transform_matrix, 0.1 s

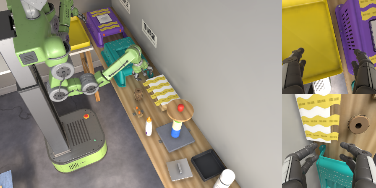R 553 -166 145, 34 14 -93, -94 0 -34, 59, tips 18 -38 146, 18 38 146, -18 38 146, -18 -38 146. L 297 577 160, 14 23 -96, 96 -26 8, 126, tips 18 74 147, 18 -74 147, -18 -74 147, -18 74 147. Base. Camera 79 -1172 1256, 27 59 -76, 91 -41 0
right matrix: 0.046 -0.940 0.339 0.553 -0.990 0.002 0.139 -0.166 -0.131 -0.342 -0.931 0.145; gripper: 0.059; thumb: 0.018 -0.038 0.146; index: 0.018 0.038 0.146; middle: -0.018 0.038 0.146; ring: -0.018 -0.038 0.146
left matrix: 0.231 0.963 0.139 0.297 0.937 -0.259 0.234 0.577 0.262 0.076 -0.962 0.160; gripper: 0.126; thumb: 0.018 0.074 0.147; index: 0.018 -0.074 0.147; middle: -0.018 -0.074 0.147; ring: -0.018 0.074 0.147
base: 0.000 0.000 0.000

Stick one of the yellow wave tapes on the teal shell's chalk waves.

right matrix: 0.046 -0.940 0.339 0.555 -0.990 0.001 0.139 -0.166 -0.131 -0.342 -0.931 0.128; gripper: 0.060; index: 0.018 0.038 0.147; middle: -0.018 0.038 0.147; ring: -0.018 -0.038 0.147
left matrix: 0.231 0.963 0.139 0.297 0.937 -0.259 0.234 0.577 0.262 0.076 -0.962 0.159
